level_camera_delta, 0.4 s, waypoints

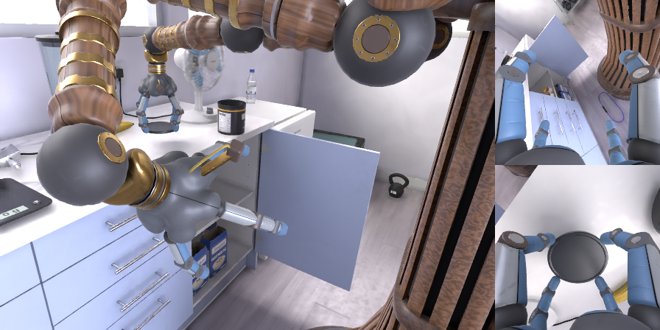R -300 350 1162, -1 100 0, -88 -1 47, 120, tips 0 -69 179, 70 0 179, 0 70 179, -69 0 179. L -30 299 499, 45 57 69, 85 -4 -52, 195, tips 0 110 179, 110 0 179, 0 -110 179, -110 0 179. Camera 1335, 2 39 92, 100 -5 0

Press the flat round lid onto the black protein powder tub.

R557406537499484499485t500506499i490500499m500491499r509500499 Lm500500500
